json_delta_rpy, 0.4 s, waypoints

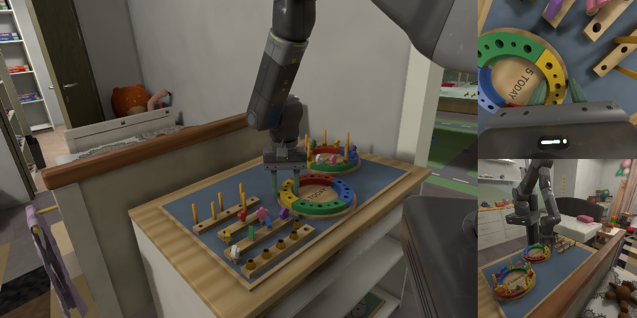R 425 358 35, 0 0 -100, -20 98 0, 45. Base. Camera -276 232 439, 87 32 -39, 31 -95 -9

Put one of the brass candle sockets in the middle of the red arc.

{"arm": {"position": {"x": -10.3, "y": -4.4, "z": 31.4}, "rotation": {"roll": 0.0, "pitch": 0.1, "yaw": 0.5}, "grip": 0.23}}
